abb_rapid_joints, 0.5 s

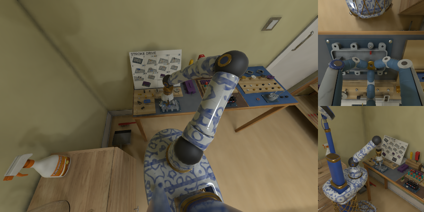R joints 50 46 55 122 -58 44 -8, 443 -38 28, 0 -1 -100, 63 78 0, 17, tips 0 -16 132, 16 8 133, -14 8 132. Torso joints 528. Base. Head -14 57. Camera 8 134 729, 52 -13 -84, -25 -97 0
MoveAbsJ [50.4,45.9,55.1,121.9,-57.9,44.4,-8.0], vmax, fine, tool0;
g_MoveTo 17.0;
Set_thumb [0.0,-16.3,132.5];
Set_index [15.6,7.8,133.0];
Set_middle [-13.7,7.8,132.5];
Set_torso [527.9];
Set_base [0.0,0.0,0.0];
Set_head [-14.4,57.3];

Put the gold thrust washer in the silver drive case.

MoveAbsJ [49.9,46.5,54.2,121.8,-58.7,43.9,-7.6], vmax, fine, tool0;
g_MoveTo 2.2;
Set_thumb [0.0,-13.6,131.2];
Set_index [10.4,4.9,129.9];
Set_middle [-8.8,5.8,129.5];
Set_head [-14.5,57.3];
